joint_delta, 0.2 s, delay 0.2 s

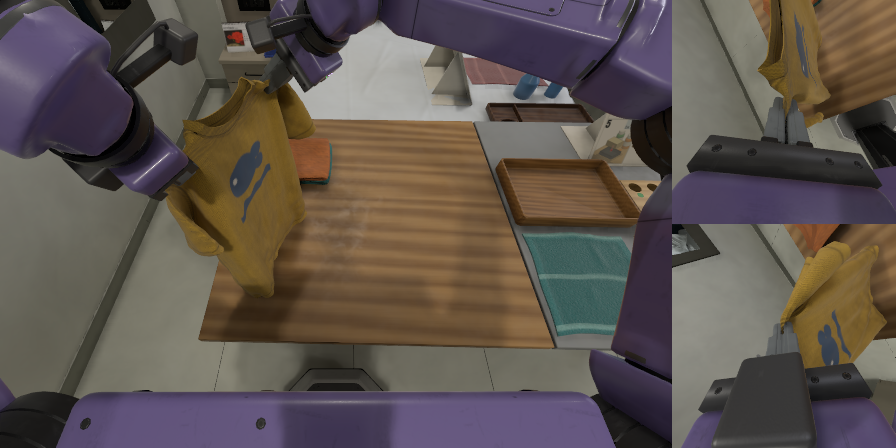R joints 122 19 79 85 102 57 -94, 554 101 408, 34 61 -72, -46 -56 -69, 3. L joints 135 60 92 135 58 130 -16, 365 194 410, 48 13 -87, -57 -70 -42, 7. Torso joints 745. Base. Head 0 57. Camera 120 0 667, 54 0 -84, 0 -100 0

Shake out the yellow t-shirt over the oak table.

R432384557358541520324501 L538513477513482582559501 B500500500 E500500
